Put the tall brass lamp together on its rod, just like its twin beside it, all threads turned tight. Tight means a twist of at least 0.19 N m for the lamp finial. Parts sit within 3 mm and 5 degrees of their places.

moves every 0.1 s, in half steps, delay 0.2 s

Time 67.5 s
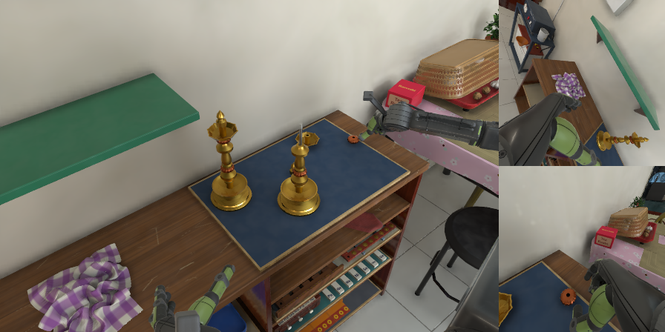C542 R582696507455585529553500585032t515514608i516579609m507543574r490540566l479539560e655655433 L472628328505524597591459506096t515512623i521394624m504394625r487393622l472396602e506655226

R470546519t501504498i501495499
R478530512t501505498
R489516507e482504503
Rt501505500i501495500
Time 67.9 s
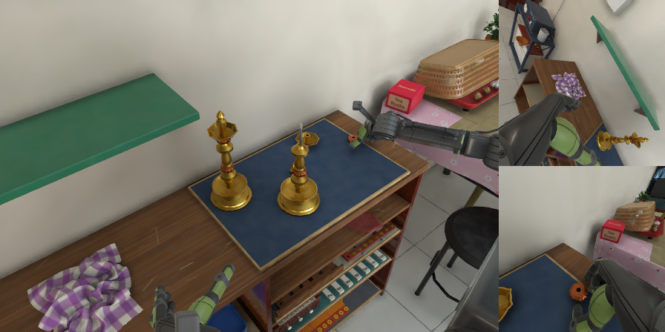C542 R575708511455585527553500585028t516517607i516576608m507543573r490540566l479539560e646662433 L472628329505524597591459506096t515512623i521394624m504394625r487393622l472396602e506655226

Ri501495500
Ri500495500m499500502
Rt500498499i500499499
Rt500504498i501494497m500500501r500500498l500500498
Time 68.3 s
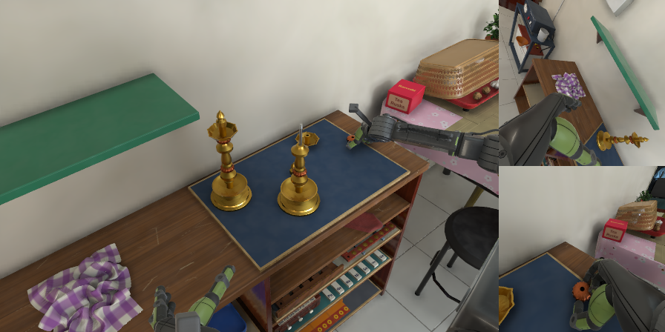C542 R575709511456585528553500585021t517521607i517571608m507543572r490540566l479539560e645661433 L472628328505524597591459506096t515512623i521394624m504394625r487393622l472396602e506655226

Rt500512496i502488494m500501498r500500497
Rt501516495i503484493m500500497l501500497
Rt501515496m500500497r500500497
R499496497t501516495i503484494m500500497r500500497l501501497
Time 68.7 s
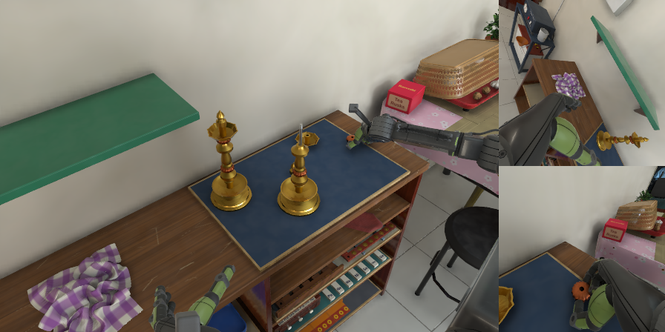C542 R575709511455585528553500585019t517522606i517569607m506544571r490540564l479539558e645662433 L472628328505524597591459506096t515512623i521394624m504394625r487393622l472396602e506655226

R497480493m500500497r500500497
R494458487500498500500t501516494i502483493m500500497r500500497l500500498
R483430471502490501500m500500497r500500497l500500498
R473412453502484501500
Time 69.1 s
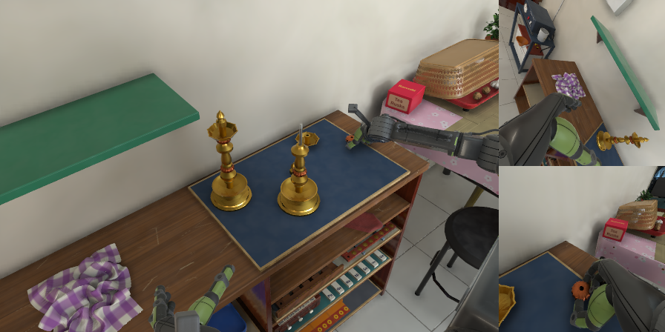C542 R574707511456585528553500585018t517523607i518569608m506543567r491540561l479540555e646660434 L472628329505524597591459506096t515512623i521394624m504394625r487393622l472396602e506655226

R469408441500482500500i503483492m500501498r499501498l500501498
R465412436499482502500
R460420431499482502500
R459422430500482500500m500501499r500501499l500501499e494478510
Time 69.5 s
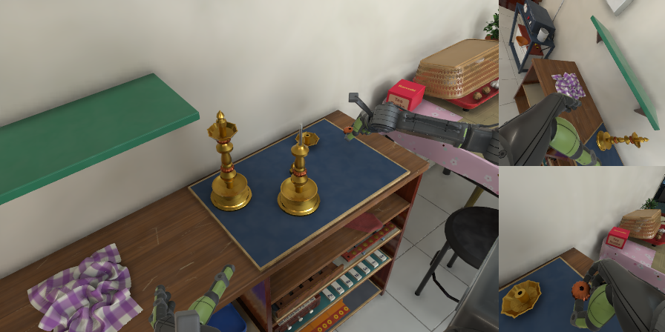C542 R568690500453585523544500590018t517523607i517569608m506544564r490541558l479540553e649655435 L472628329505524597591459506096t515512623i521394624m504394625r487393622l472396602e506655226

R459422430498482499500
R459422430498482499500
R456426426500482500500r500501499
R456428426499482502500
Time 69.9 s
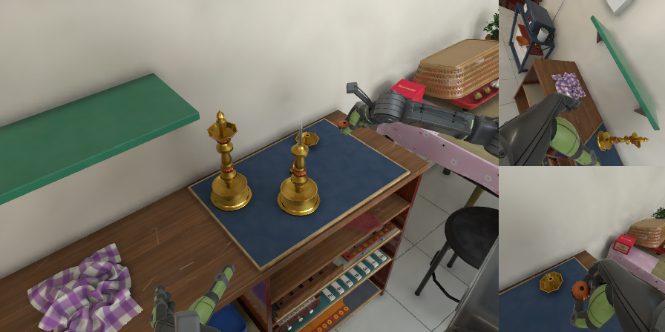C542 R559674485450585516532501595019t517523607i517569608m506545563r490541557l478542552e646652437 L472628329505524597591459506096t515512623i521394624m504394625r487393622l472396602e506655226

R456428426499480502500
R458428427500482500500
R457430424498482499500e448480512
R456432423497482501500
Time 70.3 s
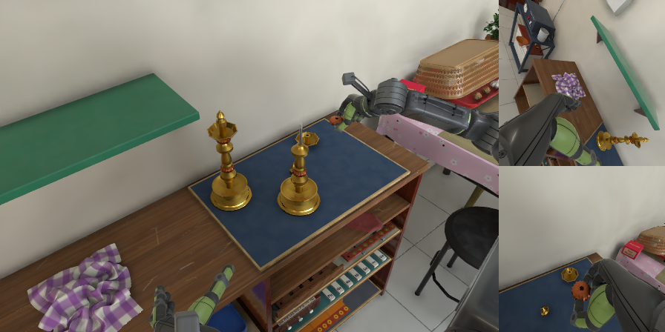C542 R549659470448585509519501598019t517523607i517569608m506545563r490542556l478542551e638650439 L472628328505524597591459506096t515512623i521394624m504394625r487393622l472396602e506655226

R456432423499482502500
R457434424500482500500
R466444437500484500500e446468504
R475458454500488500500e471460505
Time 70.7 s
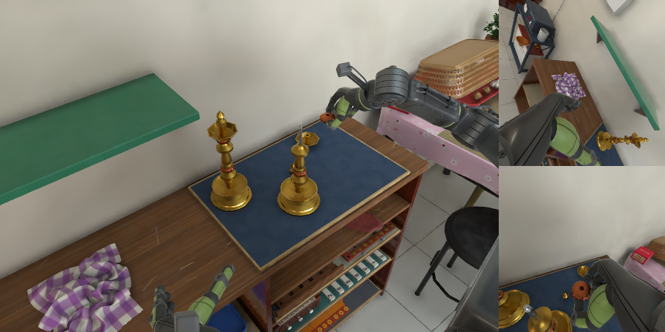C542 R539645453447585502506502600019t517523607i517569608m506545563r490542556l478542551e624645441 L472628328505524597591459506096t515512623i521394624m504394625r487393622l472396602e506655226

R487476475e488472504
hold
hold
hold
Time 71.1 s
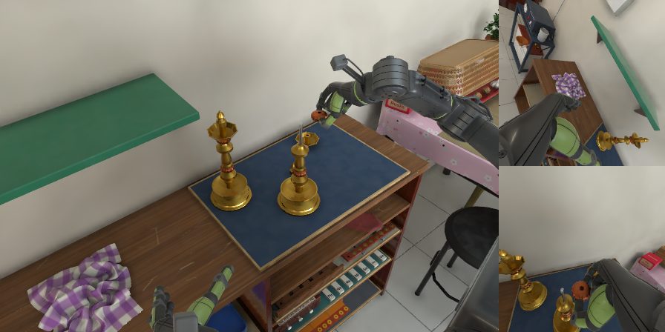C542 R534638445447585499499501600019t517523607i517569608m506545563r490542556l478542551e619639442 L471628328505524597591459506096t515512623i521394624m504394625r487393622l472396602e506655226

hold
hold
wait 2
R506496499
hold
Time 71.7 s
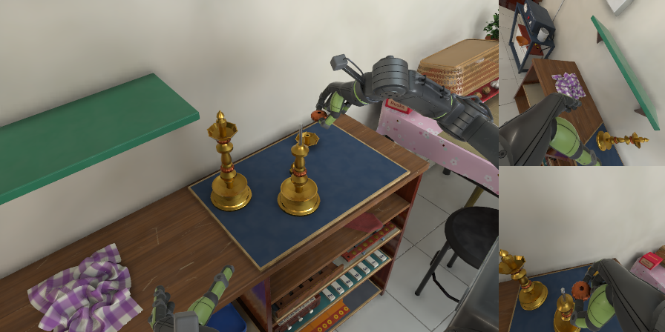C542 R534638445447585498499502600019t517523607i517569608m506545563r490542556l478542551e619640442 L471628328505524597591459506096t515512623i521394624m504394625r487393622l472396602e506655226

hold
hold
R481498500
R462498500498500499500
R453500497
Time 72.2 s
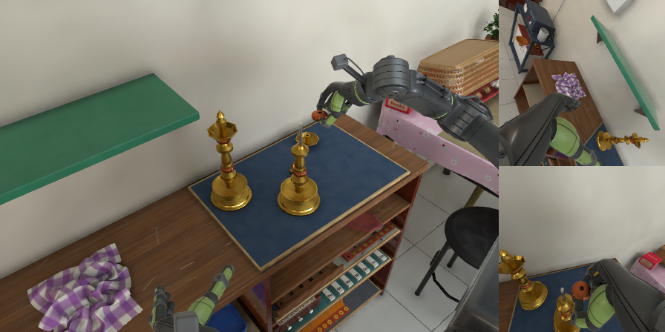C542 R534638445447585498499502600019t517523607i517569608m506545563r490542556l478542551e618639442 L472628328505524597591459506096t515512623i521394624m504394625r487393622l472396602e506655226

R455502496
R473504498
R491504499
R503504499
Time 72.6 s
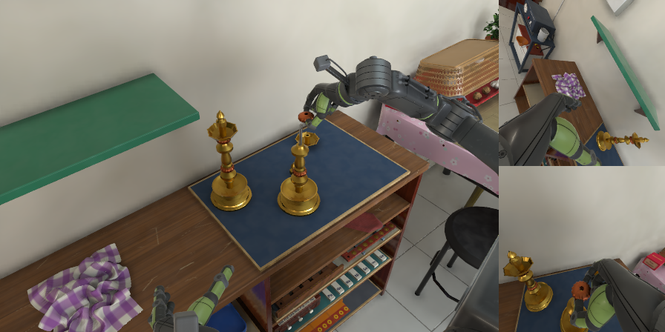C542 R524639445448585497499502600019t517523607i517569608m506545563r490542556l478542551e610639440 L471628328505524597591459506096t515512623i521394624m504394625r487393622l472396602e506655226

R504508500
R504512500
R503514499
R503508499
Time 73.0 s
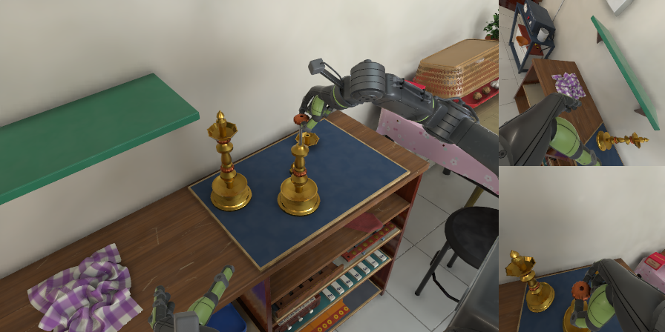C542 R524640445448585498499502600019t517523607i517569608m506545563r490542556l478542551e610640440 L472628328505524597591459506096t515512623i521394624m504394625r487393622l472396602e506655226

hold
hold
R502522501
R502546501
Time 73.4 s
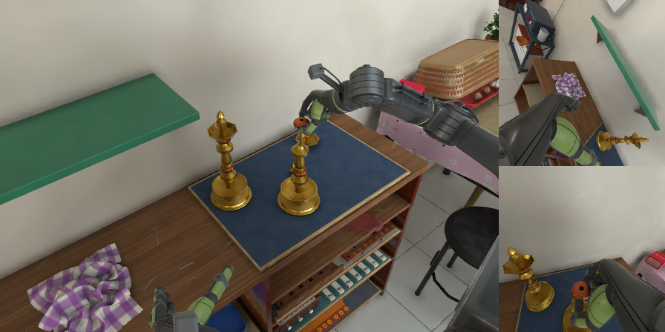C542 R524642445448585498499502600019t517523607i517569608m506545563r490542556l478542551e611641440 L471628328505524597591459506096t515512623i521394624m504394625r487393622l472396602e506655226

R502562501
R503560499t501513495i502487495e524528499
R504542500t501504499i501495499
R504520500t500499500i500501500
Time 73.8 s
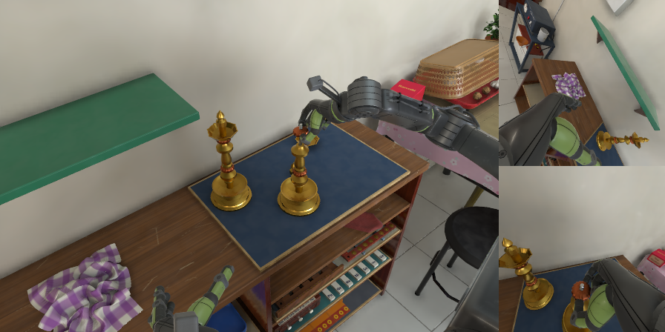C542 R523652445448585498499502600019t517523607i517569607m506545563r490542556l478542551e615647439 L471628328505524597591459506096t515512623i521394624m504394625r487393622l472396602e506655226

Rt500497500i500503500
R502500501t497495500i499505499
Rt498492500i499509499m500499505r500500503l500499501
Rt499495500i499507500m500500506r500499504l501498505
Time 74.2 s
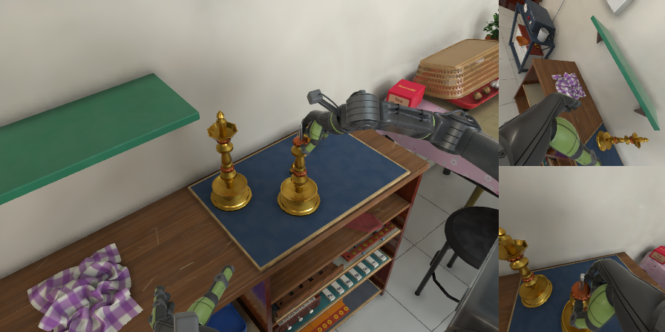C542 R524657445448585498499502600023t517521607i517571608m506545563r490542556l478542551e616648439 L471628328505524597591459506096t515512623i521394624m504394625r487393622l472396602e506655226

Rt501498500i500503500m500500506r500498507l500499504
R506498499m500500505l500499503
R515494498t500501500m500499505r500499505l500500502
R529490499m500499504r500500502
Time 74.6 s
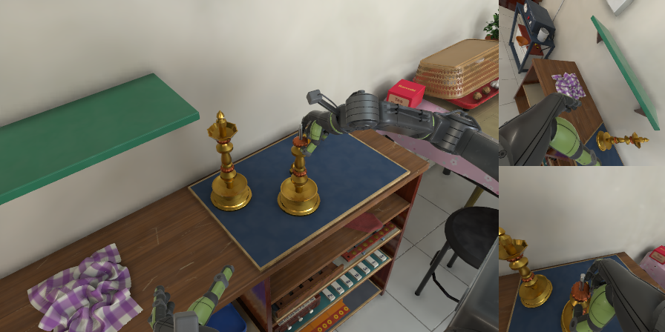C542 R524657445448585498499502600031t516515607i516578607m506545569r490540562l478540555e616649439 L471628328505524597591459506096t515512623i521394624m504394625r487393622l472396602e506655226

R547484501r500500502l500500502
R559482508t500503499i500495500l501499503
R560498532500504500500t501504499
R552520560500510500500t501506499i500495500
